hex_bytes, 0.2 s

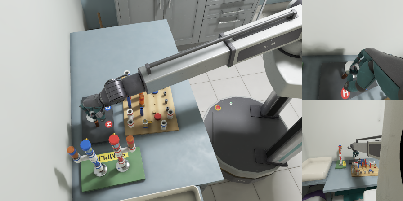R -257 893 506, -9 98 -17, -88 0 48, 19, tips 16 21 106, 17 77 105, 7 33 71, -8 29 64, -17 31 58. Base. Camera 1803, -1 84 55, 100 2 0

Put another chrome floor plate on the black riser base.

7EE7A68F77EA7C67FBF3B800800800800800800800800800800800800800800800800800800
